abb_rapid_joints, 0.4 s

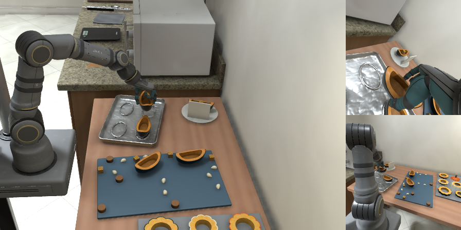R joints -17 8 18 112 -39 34 59, 455 221 964, -1 -1 -100, 100 6 -1, 33, tips 13 8 104, 13 70 106, 6 38 53. Torso joints 502. Base. Camera 412 -975 1746, 10 81 -58, 99 -9 5
MoveAbsJ [-17.4,7.9,18.3,112.2,-38.9,34.1,58.7], vmax, fine, tool0;
g_MoveTo 33.4;
Set_thumb [12.9,7.9,104.4];
Set_index [13.0,70.0,105.5];
Set_middle [5.6,37.8,52.8];
Set_torso [501.9];
Set_base [0.0,0.0,0.0];

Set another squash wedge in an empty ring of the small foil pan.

MoveAbsJ [-33.2,25.7,13.9,97.0,-52.4,46.2,87.1], vmax, fine, tool0;
g_MoveTo 18.2;
Set_thumb [13.5,19.0,103.5];
Set_index [13.4,59.4,104.5];
Set_middle [5.6,37.8,52.7];
Set_base [-0.1,-0.1,0.0];
